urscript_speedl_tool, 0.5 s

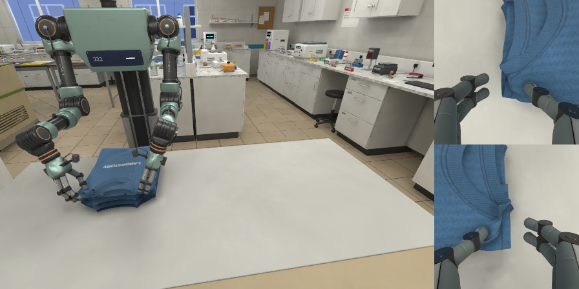R -509 524 597, 42 90 -12, 13 -19 -97, 51, tips 0 -36 145, 12 33 147, -12 32 147. L -280 523 634, -39 90 -22, -14 18 97, 50, tips 0 34 146, 12 -33 146, -12 -33 146. Base. Camera 1412, -1 48 88, 100 1 0

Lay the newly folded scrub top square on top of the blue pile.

speedl(in_tool([-0.001, 0.002, 0.000, 0.00, 0.00, 0.00]), a=5) # right
rq_move(159) # right
set_thumb([0.000, 0.004, 0.000]) # right
set_index([0.000, 0.000, 0.000]) # right
set_middle([0.000, 0.000, 0.000]) # right
speedl(in_tool([-0.001, -0.001, 0.000, 0.00, 0.00, 0.00]), a=5) # left
rq_move(158) # left
set_thumb([0.000, 0.000, -0.002]) # left
set_index([0.000, 0.000, 0.000]) # left
set_middle([0.000, 0.000, 0.000]) # left
set_base([0.000, 0.000, 0.000])
